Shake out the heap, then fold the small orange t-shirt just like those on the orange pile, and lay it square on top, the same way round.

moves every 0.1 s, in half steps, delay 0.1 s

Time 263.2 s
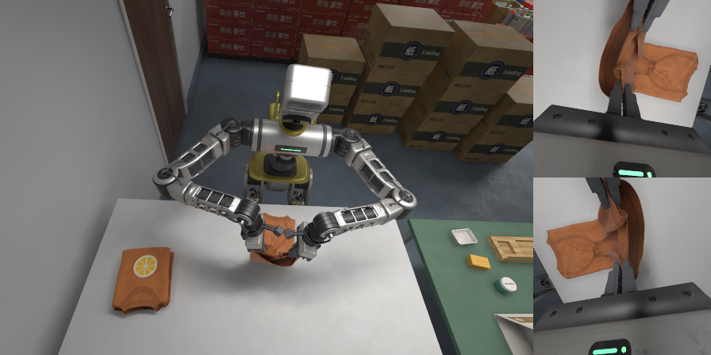C551 R520726350528595491491493401003e441685386 L544726346469595496509507599005e629680374

hold
L498500499
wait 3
B498500500
B488500500
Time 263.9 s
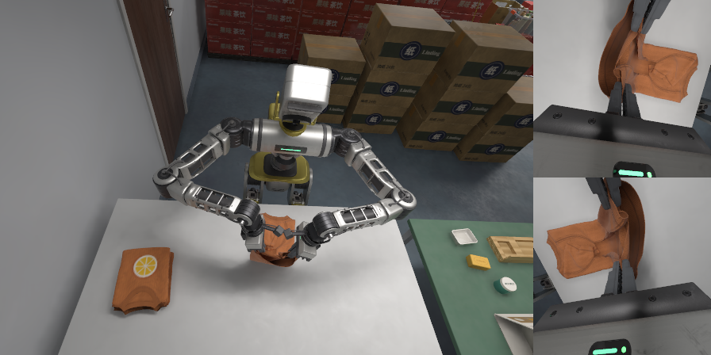C551 R520726350528595491491493401003e441685386 L544726346469595496509507599005e628680374

B472500500
B457500500
R500496507 B450500500
B453500500
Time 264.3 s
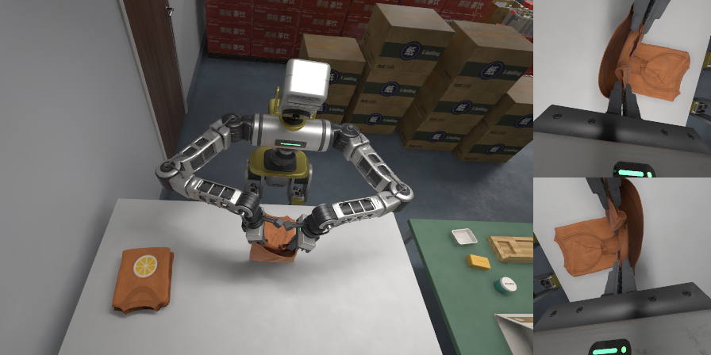C551 R520726360528596491491494401003e441685397 L544726356469595497509507599005e629680385

B463500500
B479500500
hold
hold
